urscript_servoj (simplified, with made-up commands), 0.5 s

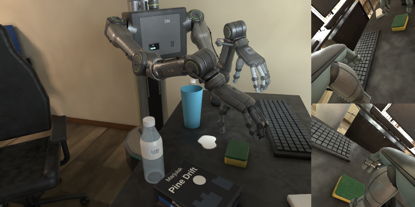R joints 70 10 38 29 -66 -26, 927 -113 95, 10 -1 -100, 82 57 7, 86, tips 18 4 148, 25 108 149, 5 107 149, -15 108 145, -32 109 129. L joints 46 -1 108 -5 -115 11, 695 138 132, 0 0 -100, -100 0 0, 114, tips 18 13 147, 25 -124 148, 5 -124 149, -15 -125 145, -33 -123 122. Torso joints 586. Camera 1369 -561 471, -85 34 -41, 40 91 -8
right: servoj([1.2195, 0.1709, 0.6630, 0.4977, -1.1514, -0.4504])
right: rq_move(63)
right: set_thumb([0.018, 0.004, 0.148])
right: set_index([0.025, 0.108, 0.149])
right: set_middle([0.005, 0.107, 0.149])
right: set_ring([-0.015, 0.108, 0.145])
right: set_little([-0.032, 0.109, 0.129])
left: servoj([0.7988, -0.0109, 1.8815, -0.0790, -2.0048, 0.1908])
left: rq_move(0)
left: set_thumb([0.018, 0.013, 0.147])
left: set_index([0.025, -0.124, 0.148])
left: set_middle([0.005, -0.124, 0.149])
left: set_ring([-0.015, -0.125, 0.145])
left: set_little([-0.033, -0.123, 0.122])
set_torso([0.586])

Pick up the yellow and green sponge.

right: servoj([1.1909, 0.1483, 0.5242, 0.5180, -0.9980, -0.5259])
right: set_little([-0.033, 0.110, 0.128])
